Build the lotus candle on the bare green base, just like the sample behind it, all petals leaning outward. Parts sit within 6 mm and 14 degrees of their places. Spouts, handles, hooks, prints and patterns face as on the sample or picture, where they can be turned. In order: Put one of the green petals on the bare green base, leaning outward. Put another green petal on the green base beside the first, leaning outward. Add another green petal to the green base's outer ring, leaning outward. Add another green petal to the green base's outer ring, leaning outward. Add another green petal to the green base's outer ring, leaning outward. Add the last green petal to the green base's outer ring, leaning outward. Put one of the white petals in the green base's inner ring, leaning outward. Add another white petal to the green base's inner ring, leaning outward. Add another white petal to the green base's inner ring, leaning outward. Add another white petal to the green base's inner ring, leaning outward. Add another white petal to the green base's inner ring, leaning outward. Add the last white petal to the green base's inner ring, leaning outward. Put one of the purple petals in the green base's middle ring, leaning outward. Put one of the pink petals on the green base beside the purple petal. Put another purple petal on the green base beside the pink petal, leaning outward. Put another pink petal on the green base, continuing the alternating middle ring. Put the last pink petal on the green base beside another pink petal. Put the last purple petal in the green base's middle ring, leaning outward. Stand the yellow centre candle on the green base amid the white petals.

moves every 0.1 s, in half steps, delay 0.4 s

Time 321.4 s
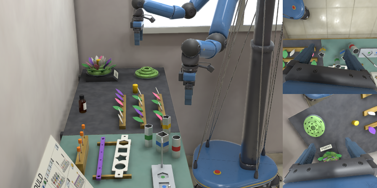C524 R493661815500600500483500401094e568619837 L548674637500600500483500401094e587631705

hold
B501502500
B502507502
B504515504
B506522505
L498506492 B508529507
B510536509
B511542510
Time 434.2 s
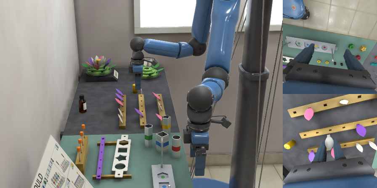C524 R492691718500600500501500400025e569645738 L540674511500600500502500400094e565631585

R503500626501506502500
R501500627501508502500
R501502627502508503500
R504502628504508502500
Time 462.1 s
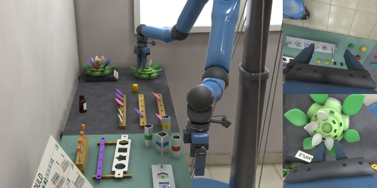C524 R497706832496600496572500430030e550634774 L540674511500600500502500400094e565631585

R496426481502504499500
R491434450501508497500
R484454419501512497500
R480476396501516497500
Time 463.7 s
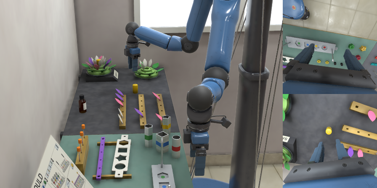C524 R484687765500600501544501410038e560644746 L540674511500600500502500400094e565631585

R474502378499516498500
R474500378499516498500
R476500377499518498500
R476500377499518498500
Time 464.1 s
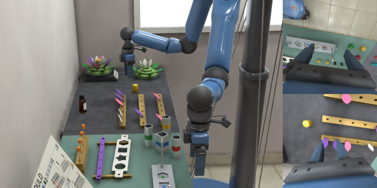C524 R479687739501600501532501405038e558643741 L540674511500600500502500400094e565631585

R475502380499516498500
R477510383499516498500
R480524391499516498500
R484546419499514498500
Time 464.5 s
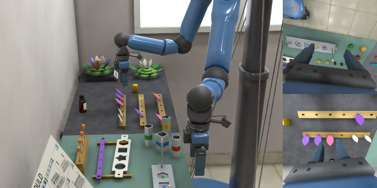C524 R474687712503600502520501402038e550640733 L540674511500600500502500400094e565631585

R490562448497512499500
R495558475497508499500
R499544494
R499522503
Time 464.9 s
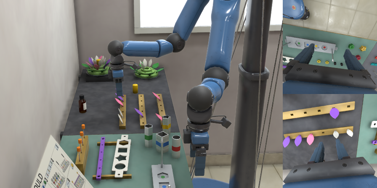C524 R469691688504600502508501400038e540635723 L540674511500600500502500400094e565631585

R499506503
hold
hold
R500516500
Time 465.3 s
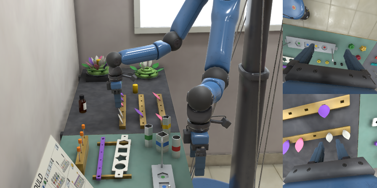C524 R468702683506600501503501400038e536632719 L540674511500600500502500400094e565631585

R500532500
R500542500
R500544500
R500534500
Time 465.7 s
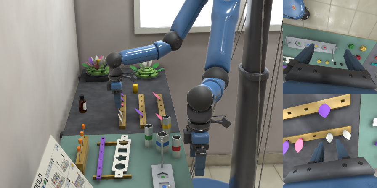C524 R468702683505600500503500400038e536632719 L540674511500600500502500400094e565631585

R500520500
R500510500
hold
hold
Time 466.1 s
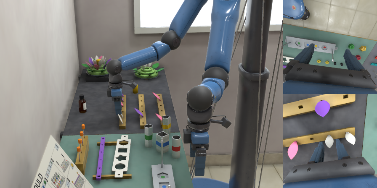C524 R468712683506600501503500400038e534630718 L540674511500600500502500400094e565631585

R500500500500500500497
R500500500500500500496
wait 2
R501500502500500500497
hold
